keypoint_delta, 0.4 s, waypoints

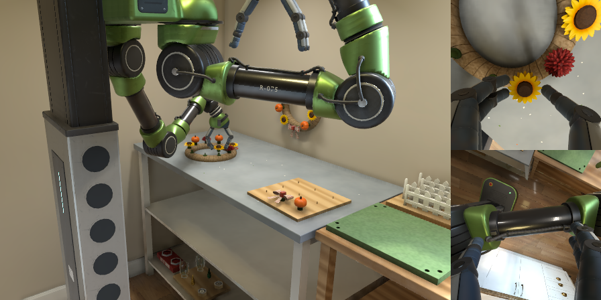R 86 21 807, -1 100 0, 90 1 -44, 126, tips 0 -75 146, 12 74 147, -12 74 147. L -25 501 1687, 0 100 0, 100 0 1, 47, tips 0 32 145, 12 -32 146, -12 -32 146. Base. Camera 1371, 0 30 96, 100 -1 0

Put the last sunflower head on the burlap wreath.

R500500500500500498501500501 L500512500496500499505501500t500499500i500501500m500501500 B499500500
